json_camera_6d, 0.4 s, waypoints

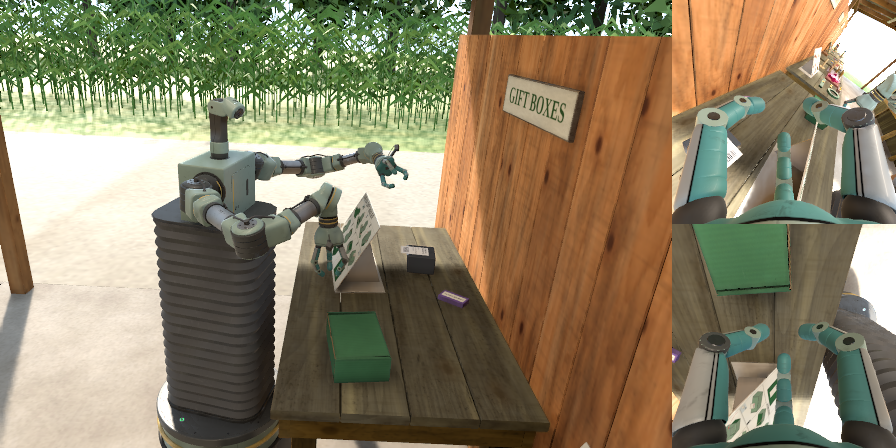R -19 145 1550, 3 95 32, -88 -13 45, 39, tips 0 -28 146, 24 14 146, -24 14 146. L 245 -184 1976, 35 54 -77, -39 -66 -64, 50, tips 0 33 147, 29 -17 147, -29 -17 147. Base. Camera 904, 5 -93 -36
{"right": {"position": [-0.019, 0.145, 1.550], "rotation": [-0.471, 0.298, -0.831, -0.882, -0.129, 0.453], "gripper": 0.039, "thumb": [0.000, -0.028, 0.146], "index": [0.024, 0.014, 0.146], "middle": [-0.024, 0.014, 0.146]}, "left": {"position": [0.245, -0.184, 1.976], "rotation": [0.850, -0.526, 0.022, -0.391, -0.658, -0.643], "gripper": 0.050, "thumb": [0.000, 0.033, 0.147], "index": [0.029, -0.017, 0.147], "middle": [-0.029, -0.017, 0.147]}, "base": [0.000, 0.000, 0.000]}

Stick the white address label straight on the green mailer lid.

{"right": {"position": [-0.019, 0.145, 1.550], "rotation": [-0.470, 0.298, -0.831, -0.882, -0.129, 0.453], "gripper": 0.039, "thumb": [0.000, -0.027, 0.147], "index": [0.024, 0.014, 0.146], "middle": [-0.024, 0.014, 0.146]}, "left": {"position": [0.245, -0.184, 1.976], "rotation": [0.850, -0.527, 0.021, -0.391, -0.657, -0.645], "gripper": 0.050, "thumb": [0.000, 0.033, 0.147], "index": [0.029, -0.016, 0.147], "middle": [-0.029, -0.017, 0.147]}, "base": [0.004, 0.084, -0.059]}
